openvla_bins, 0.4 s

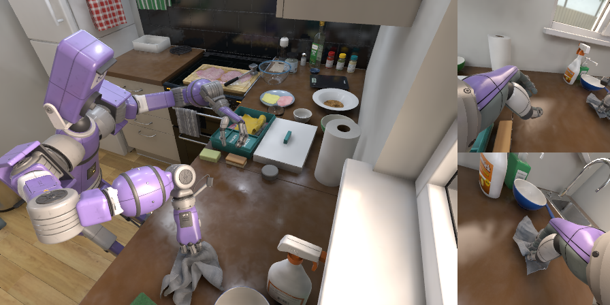R -95 278 764, 5 76 65, 16 64 -75, 0, tips 16 38 125, 22 52 126, 7 52 126, -13 47 122. L 9 -33 932, -11 99 -5, -95 -9 30, 35, tips 15 -22 124, 21 -71 125, 4 -72 125, -12 -72 122. Base. Camera 754, -5 -75 -66

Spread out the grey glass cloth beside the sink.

126 101 102 125 117 116 0 128 128 128 128 128 128 128 128 128 128 128 128 128 128 128 128 128 128 94 128 128 128 128 128 128 128 128 128 128 128 128 128 128 128
